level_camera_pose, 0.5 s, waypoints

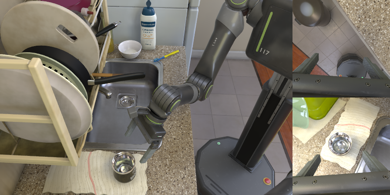R -34 719 453, -44 87 -23, -46 0 89, 104. L 256 776 183, 0 100 0, -67 0 74, 110. Camera 1021, 0 73 68, 100 0 0
R492680363456587477454500589104 L564694296500600500433500574110

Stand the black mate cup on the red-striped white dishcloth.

done
